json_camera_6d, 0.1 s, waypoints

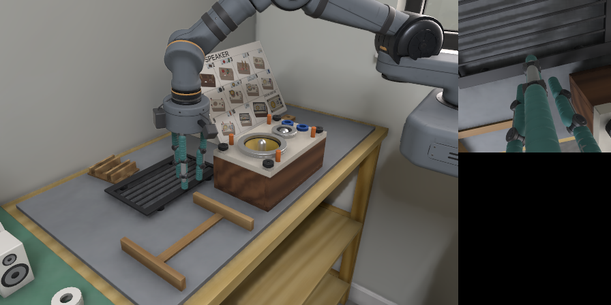R -100 58 882, -4 86 50, 15 -49 86, 41. Base. Camera 524, 0 -89 -47
{"arm": {"position": [-0.100, 0.058, 0.882], "rotation": [-0.988, -0.113, 0.109, 0.151, -0.492, 0.858], "gripper": 0.041}, "base": [0.000, 0.000, 0.000]}

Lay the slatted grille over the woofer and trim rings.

{"arm": {"position": [-0.100, 0.081, 0.894], "rotation": [-0.987, -0.120, 0.105, 0.151, -0.491, 0.858], "gripper": 0.041}, "base": [0.000, 0.000, 0.000]}
